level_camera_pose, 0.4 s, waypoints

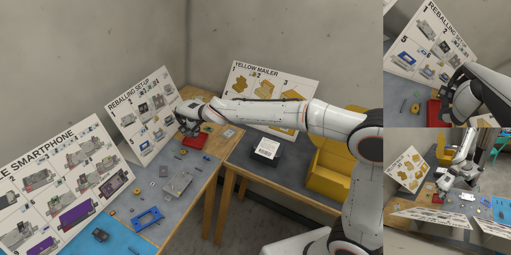R -12 644 782, -4 95 31, -64 -27 72, 22, tips 24 37 155, 24 97 157, 9 64 89, -14 61 79, -31 59 72. Camera 752, 1 63 77, 100 -2 0
R497661446496595531436473572022t500500500i500500500m500500500r500500500l500500500

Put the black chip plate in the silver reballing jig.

R492666406487599500418489557007t500507497i501493497m500500501r499501500l501500500
